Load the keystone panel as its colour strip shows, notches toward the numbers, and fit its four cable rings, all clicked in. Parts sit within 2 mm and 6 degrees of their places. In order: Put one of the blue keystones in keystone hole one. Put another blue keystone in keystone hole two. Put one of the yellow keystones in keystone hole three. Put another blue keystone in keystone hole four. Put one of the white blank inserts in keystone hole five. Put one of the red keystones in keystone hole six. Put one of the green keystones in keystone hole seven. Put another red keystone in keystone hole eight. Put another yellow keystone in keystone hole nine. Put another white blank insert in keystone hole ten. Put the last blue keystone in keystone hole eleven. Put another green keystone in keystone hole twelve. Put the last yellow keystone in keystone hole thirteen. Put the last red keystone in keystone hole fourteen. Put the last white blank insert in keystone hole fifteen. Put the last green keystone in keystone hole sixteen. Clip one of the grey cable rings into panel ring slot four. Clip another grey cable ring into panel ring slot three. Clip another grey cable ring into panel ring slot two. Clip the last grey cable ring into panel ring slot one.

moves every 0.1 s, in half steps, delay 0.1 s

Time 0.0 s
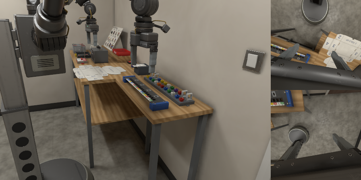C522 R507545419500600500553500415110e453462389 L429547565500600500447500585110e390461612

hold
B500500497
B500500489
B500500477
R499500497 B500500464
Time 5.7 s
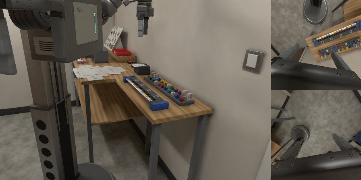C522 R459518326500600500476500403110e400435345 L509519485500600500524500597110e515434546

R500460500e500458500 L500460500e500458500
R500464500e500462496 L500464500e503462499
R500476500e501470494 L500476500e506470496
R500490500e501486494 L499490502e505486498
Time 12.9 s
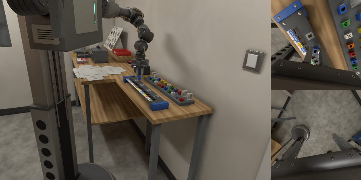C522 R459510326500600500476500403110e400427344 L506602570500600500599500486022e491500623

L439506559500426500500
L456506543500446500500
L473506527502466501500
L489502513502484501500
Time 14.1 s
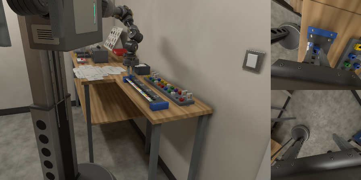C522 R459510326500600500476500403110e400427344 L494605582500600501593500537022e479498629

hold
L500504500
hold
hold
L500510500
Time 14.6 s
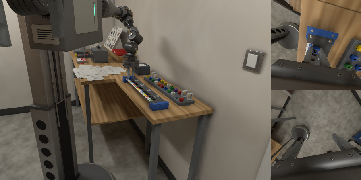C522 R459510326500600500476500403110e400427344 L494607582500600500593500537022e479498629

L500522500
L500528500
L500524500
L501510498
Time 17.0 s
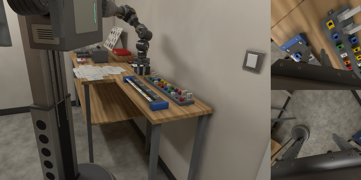C522 R459510326500600500476500403110e400427344 L518604590500600500583500445032e487497626

L573516523500586500500
L558516518501568498500
L537512511501546498500
L515506505501522498500
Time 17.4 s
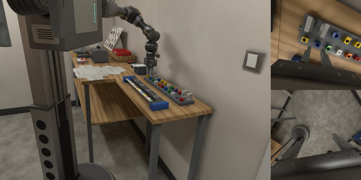C522 R459510326500600500476500403110e400427344 L532606594500600500542500409032e494499622

hold
hold
L500500500500500500500
hold
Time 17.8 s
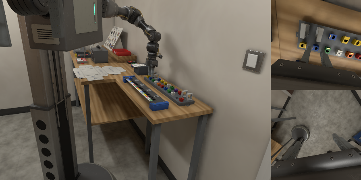C522 R459510326500600500476500403110e400427344 L533607594500600500537500407032e494499622

hold
L499514502
L497526501
L497526501
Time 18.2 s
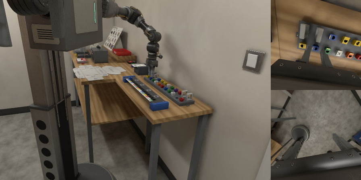C522 R459510326500600500476500403110e400427344 L533609595500600500537500407032e495500621

L500518500
L500510500
hold
hold
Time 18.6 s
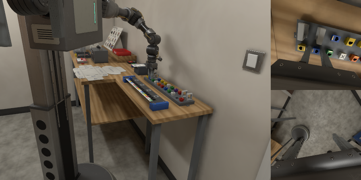C522 R459510326500600500476500403110e400427344 L533612594500600500537500407032e496501620

L500500500500500500480
hold
L500500500
hold
hold
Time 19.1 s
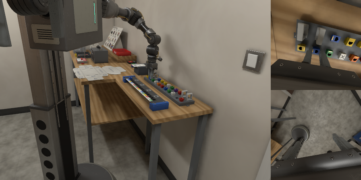C522 R459510326500600500476500403110e400427344 L533612594500600500537500407022e496501620

hold
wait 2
L500474500
L498450499500502500500
L489446495500512500500
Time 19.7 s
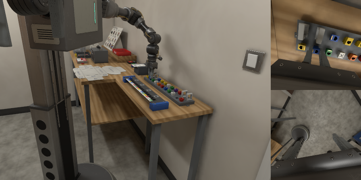C522 R459510326500600500476500403110e400427344 L533607594500600500536500407022e494499622

L475462488500528500500
L455480478500554500500
L439492470499576502500e478492514
L426498464499590502500e480490513
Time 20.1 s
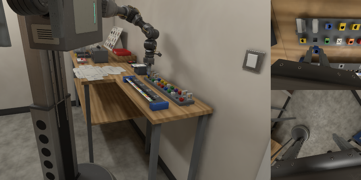C522 R459510326500600500476500403110e400427344 L524602590500600500502500400022e489497625

L422500459499596502500
L419500460500596500500
L421502461500594500500
L425504463497592501500
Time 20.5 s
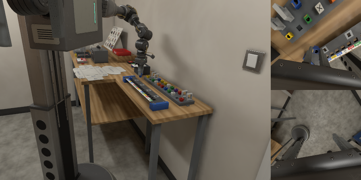C522 R459510326500600500476500403110e400427344 L508602582500600501438501422022e486497626

L431506464499588502500
L448506474500566500500
L467506481500544500500
L482504491499522502500
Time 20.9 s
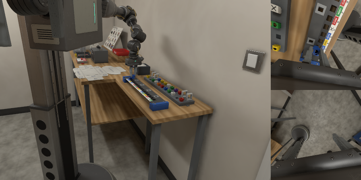C522 R459510326500600500476500403110e400427344 L497603576500600500408500460022e486499626

hold
hold
hold
L502506501
L502514501
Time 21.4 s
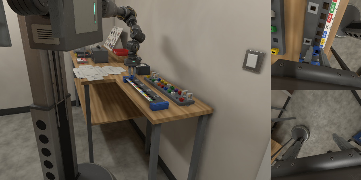C522 R459510326500600500476500403110e400427344 L496604576500600500407500463022e486499626

L500518500
L500518500
L500512500
hold
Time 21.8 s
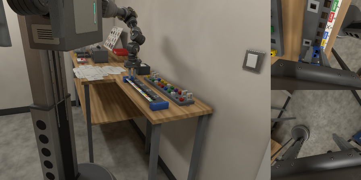C522 R459510326500600500476500403110e400427344 L496607576500600500407500463022e487500625

hold
hold
L500512500
L500522500
L500528500
